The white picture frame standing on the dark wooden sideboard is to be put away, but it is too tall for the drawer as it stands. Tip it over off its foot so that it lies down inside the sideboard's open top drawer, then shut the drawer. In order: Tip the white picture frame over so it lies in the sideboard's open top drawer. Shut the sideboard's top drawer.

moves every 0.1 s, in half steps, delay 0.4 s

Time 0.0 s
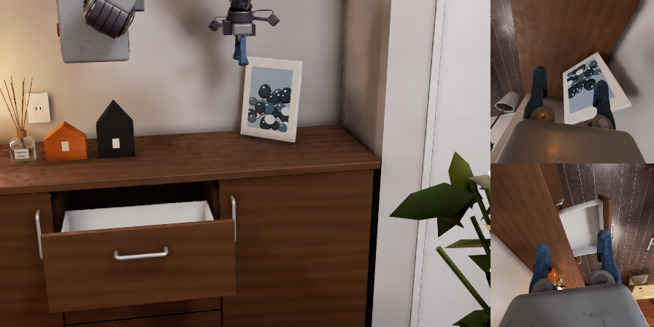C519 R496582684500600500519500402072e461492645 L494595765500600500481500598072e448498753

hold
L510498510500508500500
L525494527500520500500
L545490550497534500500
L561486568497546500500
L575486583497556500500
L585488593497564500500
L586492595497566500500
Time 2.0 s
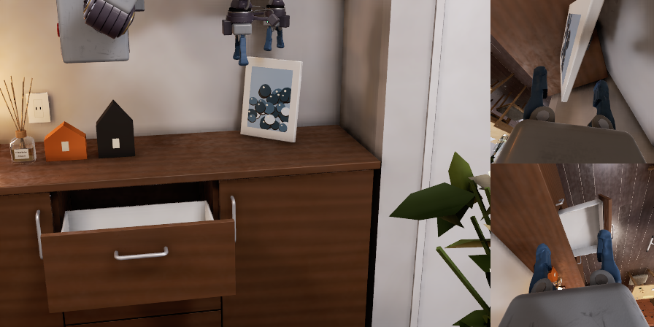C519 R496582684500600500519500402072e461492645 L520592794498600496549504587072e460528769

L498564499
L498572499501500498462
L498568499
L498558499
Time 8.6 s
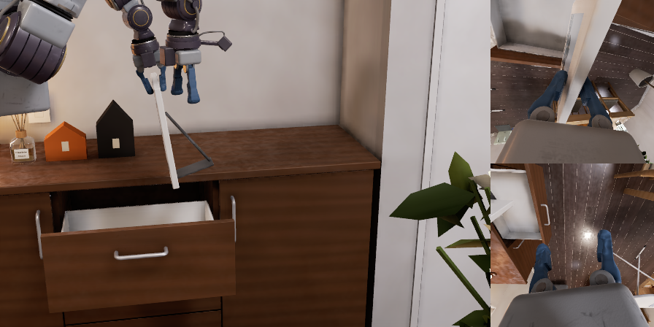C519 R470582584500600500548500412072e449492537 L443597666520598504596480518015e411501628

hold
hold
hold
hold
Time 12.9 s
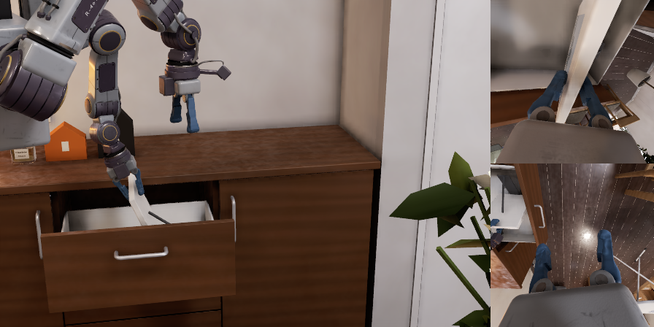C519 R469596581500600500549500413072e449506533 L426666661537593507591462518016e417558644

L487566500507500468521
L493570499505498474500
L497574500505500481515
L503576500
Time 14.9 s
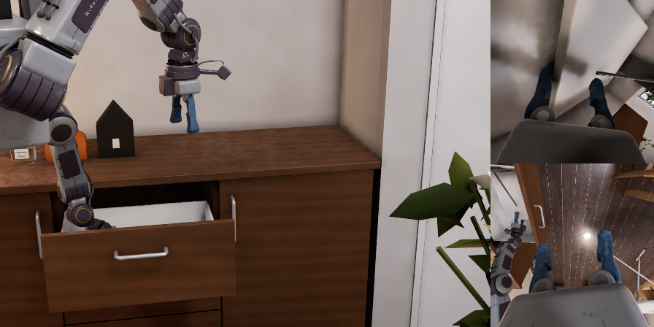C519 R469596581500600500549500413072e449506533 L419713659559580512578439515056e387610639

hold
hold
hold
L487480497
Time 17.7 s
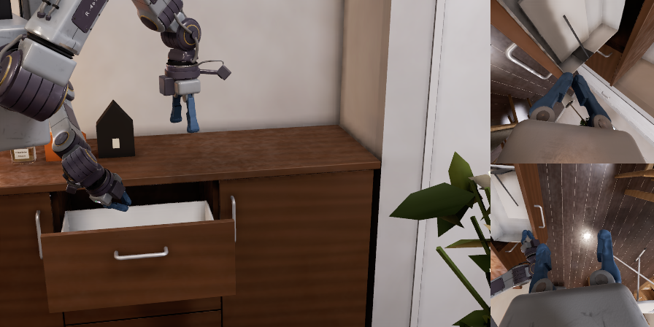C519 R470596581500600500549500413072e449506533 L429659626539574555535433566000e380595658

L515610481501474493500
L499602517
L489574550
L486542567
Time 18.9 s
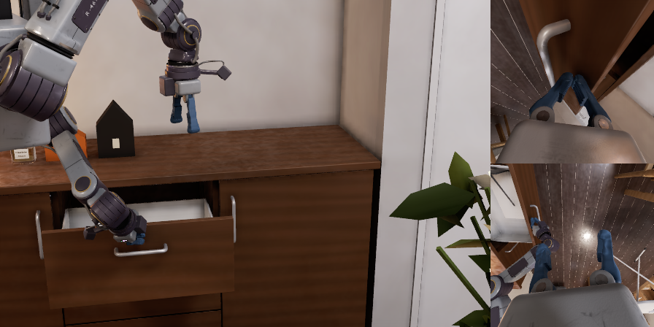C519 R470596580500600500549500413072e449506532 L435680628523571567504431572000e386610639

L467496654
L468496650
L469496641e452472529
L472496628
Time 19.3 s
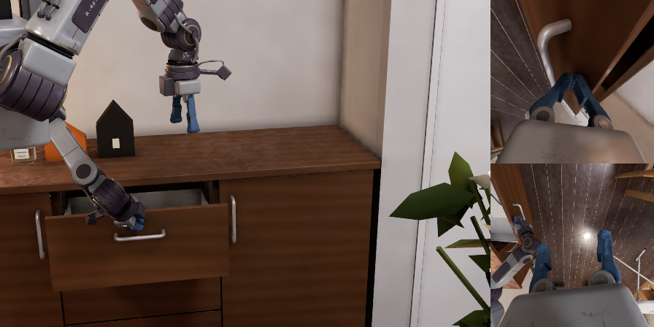C519 R470596581500600500549500413072e449506533 L430680650523571566504431572000e377605649

L476498613
L478498597
L481496584
L486496567
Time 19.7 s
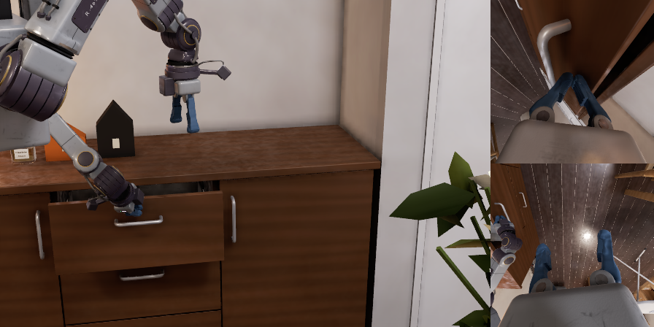C519 R470596581500600500549500413072e449506532 L426680672523571566504431572000e368600656

L488496554
L492498537
hold
hold
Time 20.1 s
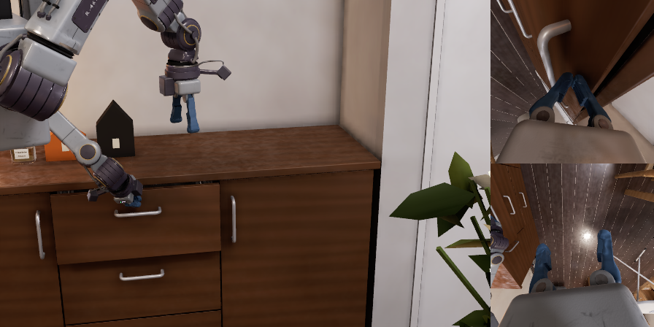C519 R470596581500600500549500413072e449506533 L423680686523571567504431572000e364597659

L499500502
hold
hold
hold
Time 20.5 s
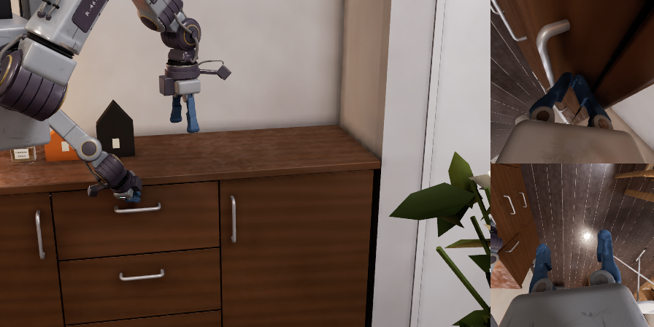C519 R470596581500600500549500413072e449506533 L422679692523571567504431572000e364596660

hold
L505496481500500500514e495506496
L509490456500500500532
L517480422
L522466400500500500540
L522454396500500500540
L519450403502500501540
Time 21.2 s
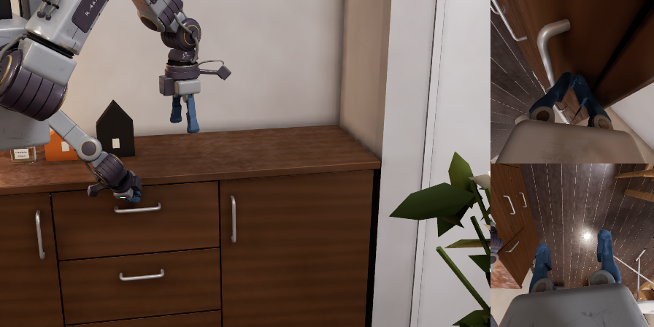C519 R470596581500600500549500413072e449506533 L422679691523571567504431572000e364596660

L515456425502500501540
L510466447502500501537
L506480469
L504490485
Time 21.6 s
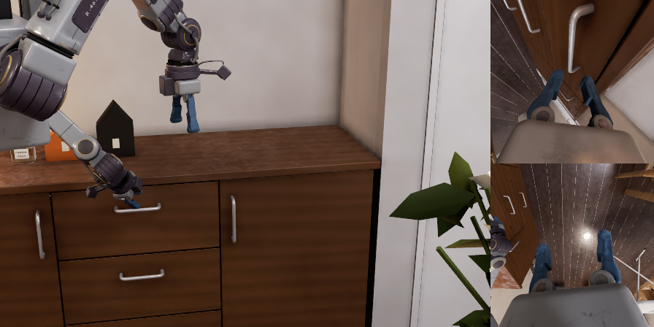C519 R470596581500600500549500413072e449506533 L425674677523571567504431572031e363596660

hold
hold
hold
hold
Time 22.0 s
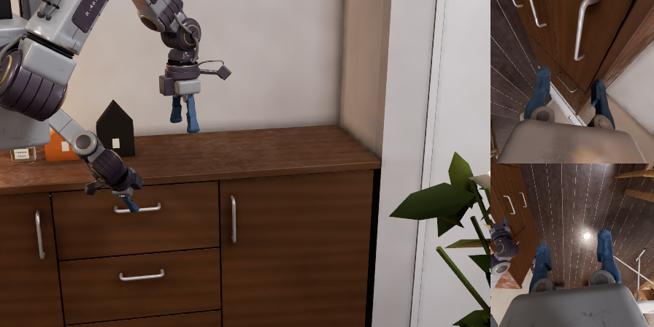C519 R470596581500600500549500413072e449506533 L426669668523571567505430572067e364596660

hold
hold
hold
hold
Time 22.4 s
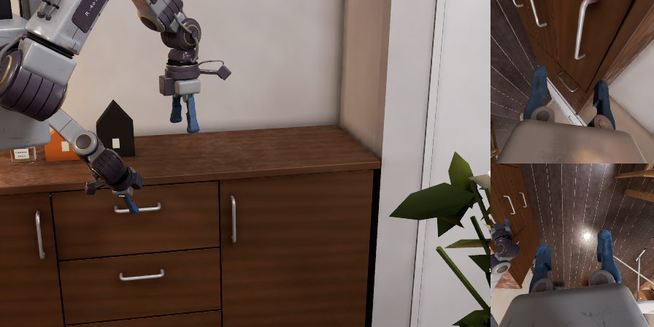C519 R470596581500600500549500413072e449506533 L427668668522570567505430572072e364596659

hold
hold
hold
hold
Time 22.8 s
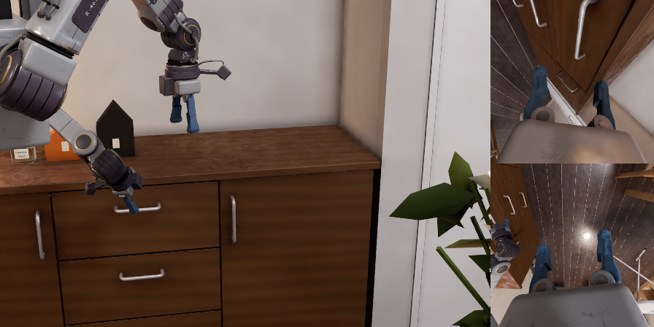C519 R470596581500600500549500413072e449506533 L427668668522570567505430572072e364596659

done
